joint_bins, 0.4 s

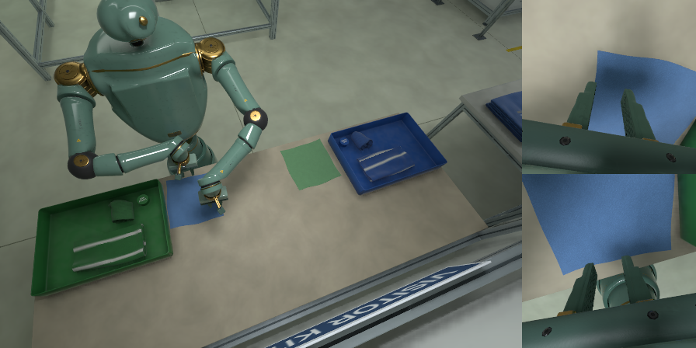R joints 82 10 -104 107 103 -97 135, 326 7 130, -1 -4 -100, -8 -100 4, 32. L joints 81 20 -99 78 106 -86 80, 498 88 107, -1 -4 -100, -8 -100 4, 32. Torso joints 398. Base. Camera 887 121 1094, -42 19 -89, 33 94 4

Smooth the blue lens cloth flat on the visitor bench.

109 98 122 96 113 133 129 75 116 124 128 111 119 138 114 75 129 128 128 128
